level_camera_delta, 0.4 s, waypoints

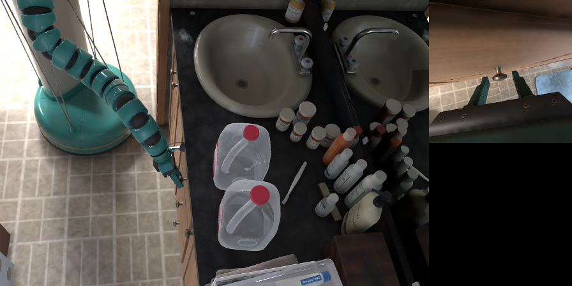R 46 1357 644, 50 81 -32, 12 -42 -90, 50. Camera 1444, 11 85 51, 99 -13 0

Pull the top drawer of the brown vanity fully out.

R508508497500501500497
